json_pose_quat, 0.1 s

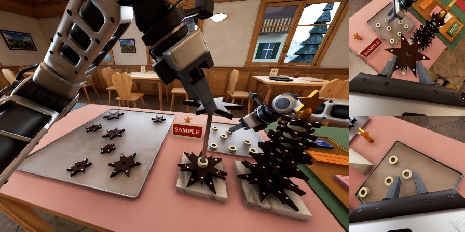R 626 -159 842, 46 45 -77, 70 -72 0, 35. L 369 11 1048, 27 -47 -84, -87 -49 0, 53. Base. Camera 130 19 1131, 87 19 -45, 21 -98 0
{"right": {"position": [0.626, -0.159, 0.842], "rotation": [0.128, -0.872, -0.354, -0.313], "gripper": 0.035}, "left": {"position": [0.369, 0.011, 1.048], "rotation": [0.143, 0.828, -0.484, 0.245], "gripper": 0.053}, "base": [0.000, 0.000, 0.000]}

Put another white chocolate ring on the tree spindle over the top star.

{"right": {"position": [0.635, -0.148, 0.825], "rotation": [0.128, -0.871, -0.354, -0.314]}, "left": {"position": [0.369, 0.011, 1.030], "rotation": [0.142, 0.828, -0.483, 0.245], "gripper": 0.043}}
